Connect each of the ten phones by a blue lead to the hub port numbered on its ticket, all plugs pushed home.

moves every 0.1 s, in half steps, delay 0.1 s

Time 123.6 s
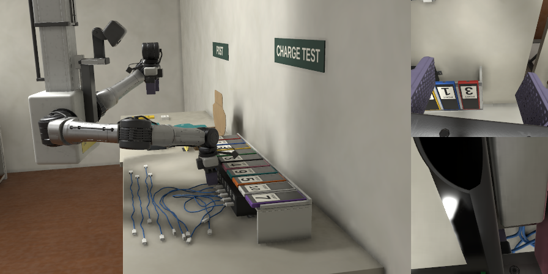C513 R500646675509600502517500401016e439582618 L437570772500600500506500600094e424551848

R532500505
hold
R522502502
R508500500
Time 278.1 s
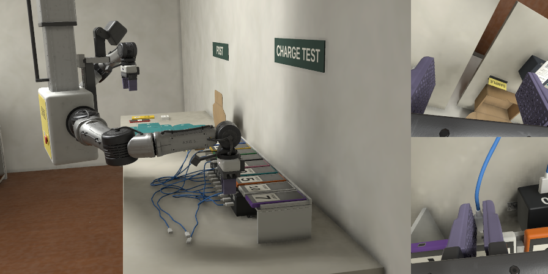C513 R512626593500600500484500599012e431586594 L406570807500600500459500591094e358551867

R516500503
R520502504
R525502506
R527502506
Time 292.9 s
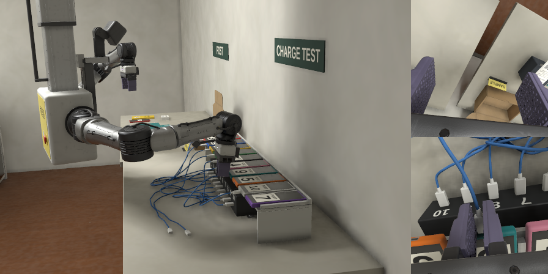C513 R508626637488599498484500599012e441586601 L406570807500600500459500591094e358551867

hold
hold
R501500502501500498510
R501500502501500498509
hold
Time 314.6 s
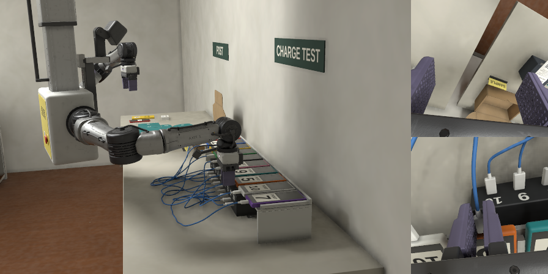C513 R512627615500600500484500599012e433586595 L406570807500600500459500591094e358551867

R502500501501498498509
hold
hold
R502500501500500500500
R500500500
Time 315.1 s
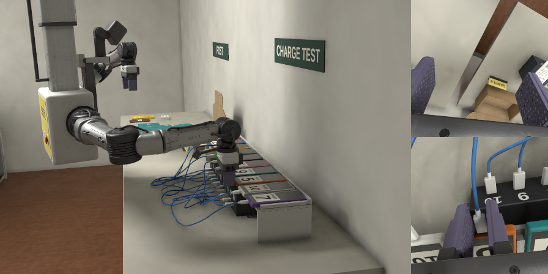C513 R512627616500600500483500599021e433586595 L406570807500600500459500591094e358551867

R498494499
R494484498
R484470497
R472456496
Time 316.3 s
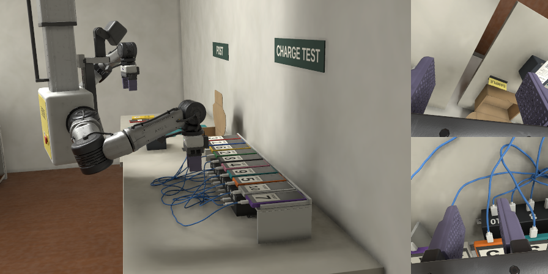C513 R481610611501600500483500599049e407590585 L406570807500600500459500591094e358551867

R476494495e480494496
Re490494497
hold
hold
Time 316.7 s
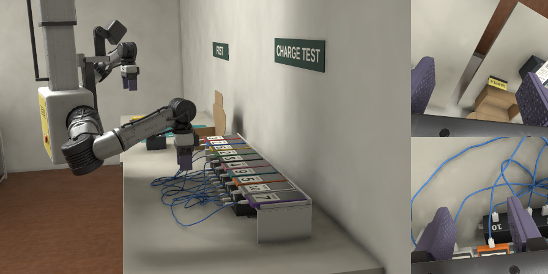C513 R477609610501600500483500599060e404589584 L406570807500600500459500591094e358551867

hold
hold
hold
hold
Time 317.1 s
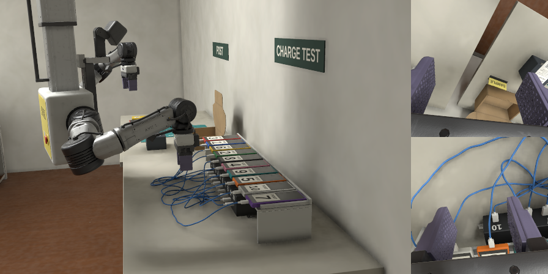C513 R477609610500600500483500599060e404589584 L406570807500600500459500591094e358551867

hold
hold
hold
hold
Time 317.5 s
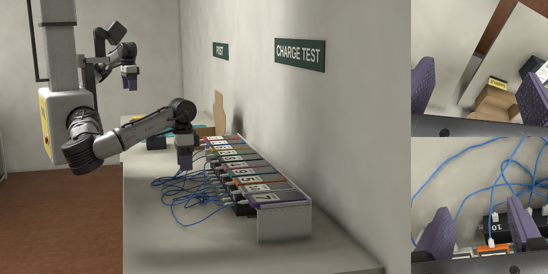C513 R477609610500600500483500599060e404589584 L406570807500600500459500591094e358551867

hold
hold
hold
hold
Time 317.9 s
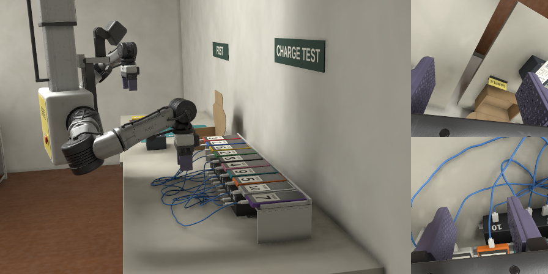C513 R477609610500600500483500599060e404589584 L406570807500600500459500591094e358551867

done
